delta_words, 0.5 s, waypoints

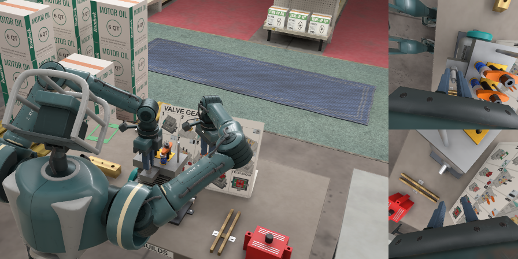R 92 944 1310, 0 100 0, -48 0 88, 38. L -111 920 1212, 0 100 0, 43 0 90, 17. Base. Camera 1165, 3 54 84, 100 -5 0

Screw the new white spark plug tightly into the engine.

R right 0 L up 1 close 17 B500500500
